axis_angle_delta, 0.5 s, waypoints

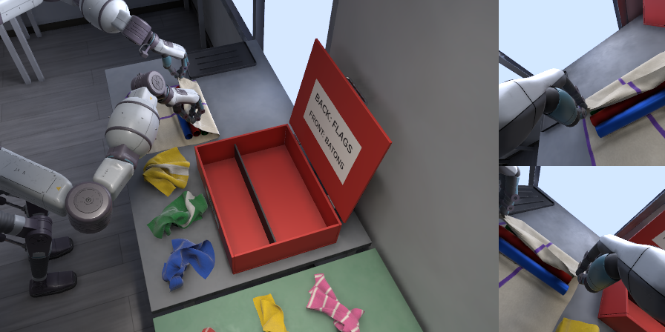R 789 -87 114, 3 0 -100, 99 15 3, 0, tips 21 56 150, 31 67 153, 6 67 152. L 808 189 99, 2 1 -100, -100 0 -2, 0, tips 21 -53 151, 29 -68 154, 6 -65 152. Base. Camera 635 -1239 1254, 20 59 -78, 95 -32 0

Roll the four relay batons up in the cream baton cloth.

right position: -1.6 0.0 -3.8; rotation: -0.28 0.19 -0.94 0.2; thumb: 0.3 1.9 -0.9; index: -0.2 -1.5 -0.7; middle: 0.0 -0.5 -0.2
left position: -1.4 0.0 -3.2; rotation: 0.07 0.98 0.18 0.1; thumb: 0.3 -2.3 -1.0; index: 0.0 1.8 -0.8; middle: 0.1 0.6 -0.3
base: 0.0 0.0 0.0
